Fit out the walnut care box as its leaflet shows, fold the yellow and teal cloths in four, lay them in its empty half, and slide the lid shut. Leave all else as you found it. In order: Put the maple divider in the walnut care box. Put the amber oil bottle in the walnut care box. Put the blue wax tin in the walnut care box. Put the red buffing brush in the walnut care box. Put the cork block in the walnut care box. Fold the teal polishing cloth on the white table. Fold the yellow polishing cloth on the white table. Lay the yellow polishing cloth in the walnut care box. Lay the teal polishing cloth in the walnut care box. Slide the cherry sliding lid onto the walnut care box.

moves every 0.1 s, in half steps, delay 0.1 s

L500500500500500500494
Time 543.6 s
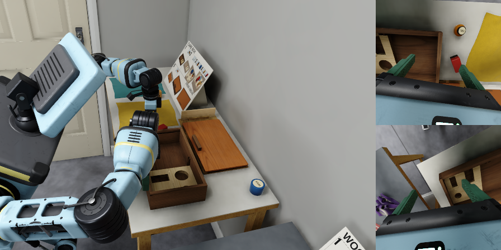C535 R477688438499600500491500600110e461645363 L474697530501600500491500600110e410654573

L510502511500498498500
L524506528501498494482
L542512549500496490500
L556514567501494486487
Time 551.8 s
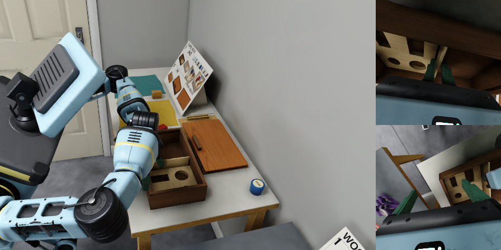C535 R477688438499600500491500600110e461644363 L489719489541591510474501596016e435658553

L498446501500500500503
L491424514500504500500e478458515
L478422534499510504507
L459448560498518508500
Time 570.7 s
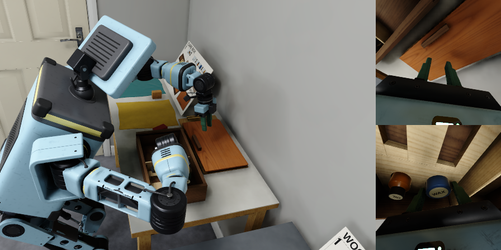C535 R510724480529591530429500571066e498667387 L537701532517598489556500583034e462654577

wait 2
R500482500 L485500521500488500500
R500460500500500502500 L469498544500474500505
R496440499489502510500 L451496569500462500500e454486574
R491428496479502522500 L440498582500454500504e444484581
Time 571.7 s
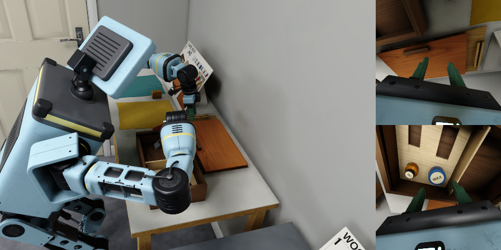C535 R508705479510599510429500571066e500654396 L520700555521598497513500599048e445651600

R495476497487500511500 L431496593502446500500
L433496593502446500503
L432496591500448500500e424498546
L432498591500448500504
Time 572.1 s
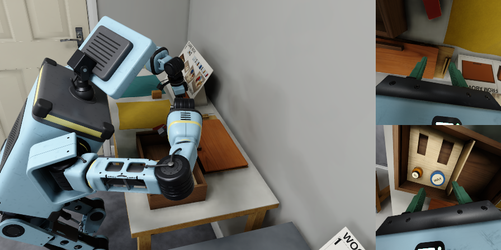C535 R506698478500600500429500571066e501651401 L505699575520598506473500596055e429651613

L431496593500446502500
L431498593500448502504
L432496589502450500500
L435496584502452500500
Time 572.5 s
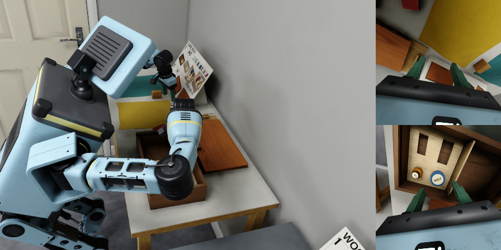C535 R506699478500600500429500571066e501651401 L488699597516598513435501576063e408654623

L449496568500460502500e445508514
L464498547500472502500e463504508
L482500525502486500500e481502504
L494500507502496500500
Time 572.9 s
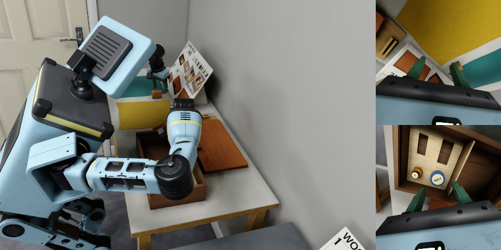C535 R506699478500600500429500571066e501651401 L478698610512598517417500556063e399655625

hold
hold
B499499499
B494495493
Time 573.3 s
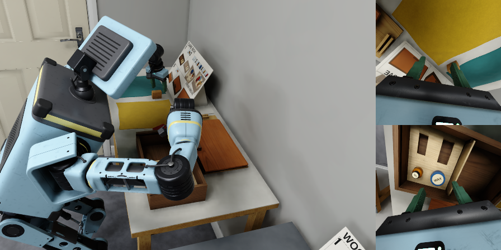C535 R506699478500600500429500571066e501651401 L478698610512598517417500556063e399655625

B485489481
B475481468
B466475458
L497496495 B460472453
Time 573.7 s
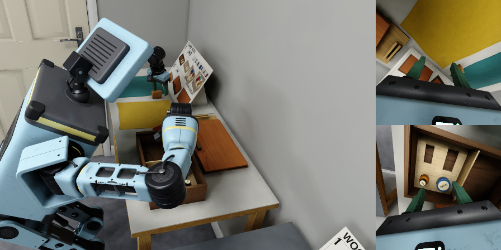C535 R502699467500600499433500574066e493651390 L481699600512598516420500560063e403655618

B459471451
B462473453
B467476459
B476482470
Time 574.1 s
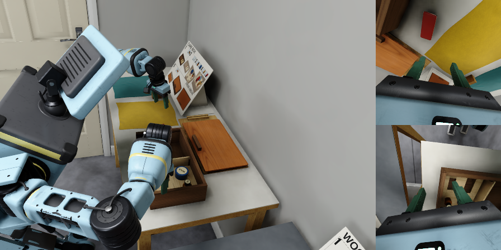C535 R485699433500600500444500583066e466651359 L483698568515598515429500571063e409655598

B487490483
hold
hold
hold
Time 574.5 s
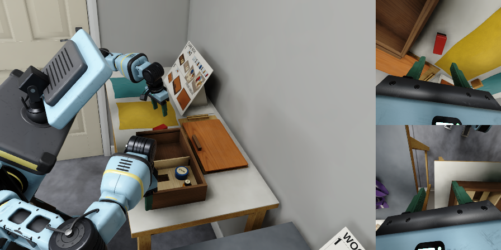C535 R477699420500600500449500586066e453651348 L483698555516598514434500575063e411655590

hold
hold
hold
hold
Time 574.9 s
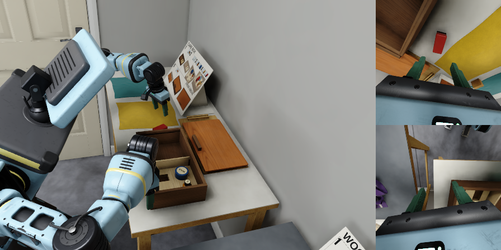C535 R478699421500600500449500586066e454651348 L484698556516598514434500575063e411655590

L502520500
L502540500
L502560500
L502570500
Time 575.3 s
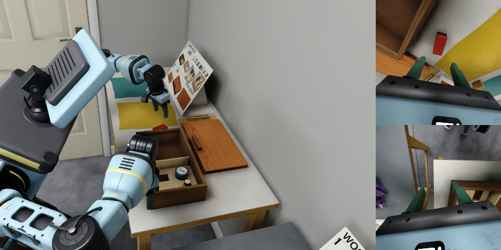C535 R478699421500600500449500586066e453651348 L484702556516598514434500575063e411656590

L502562500
L501544502
L500524500
hold
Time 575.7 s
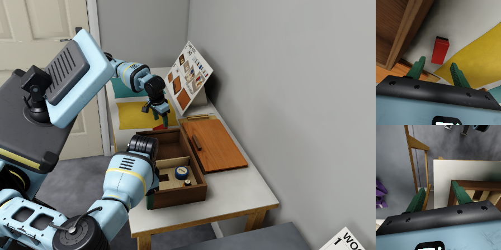C535 R478699421500600500449500586066e453651348 L484716556515598514434500575063e411661591

hold
hold
L499518498
L495536497498500500500
